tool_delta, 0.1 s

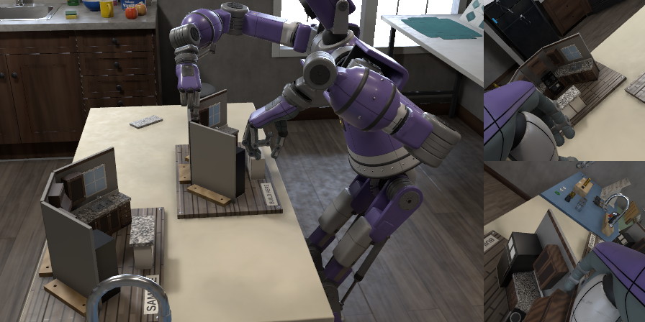R -133 611 1551, 1 100 -1, 13 -1 -99, 42, tips 15 8 124, 15 85 126, 6 45 64, -10 42 57. L 57 544 1141, 0 100 0, 100 0 -5, 21, tips 14 -29 124, 24 -65 125, 7 -65 126, -10 -40 66. Base. Camera 831, 0 44 90, 100 -1 0

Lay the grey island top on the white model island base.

R500500485500500500507t500495500i500505500m500500506r500498506 L500500500500500500501t500500500i500500500m500500500r500500500 B500500500
